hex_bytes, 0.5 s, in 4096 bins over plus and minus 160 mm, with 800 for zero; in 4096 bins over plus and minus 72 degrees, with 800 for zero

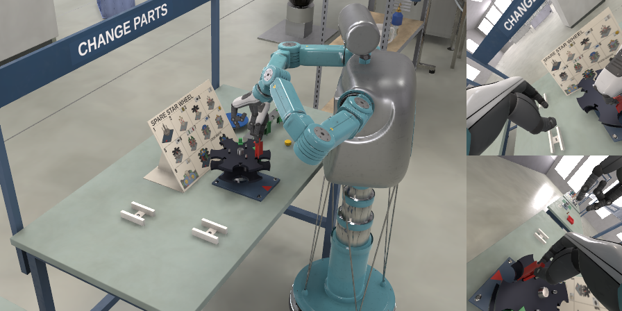R 104 1132 1887, 0 100 0, -50 0 -86, 0, tips 16 37 124, 16 59 125, 6 45 62. L 45 1002 1754, 0 100 0, 96 0 -27, 14, tips 15 -27 124, 15 -67 125, 7 -44 74. Base. Camera 1348, 1 54 84, 100 -1 0

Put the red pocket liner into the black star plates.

7F57ED87E7BB7FE800FFA800800800800800800800800800800800800800800800DBA800800800800800800800800800800800800
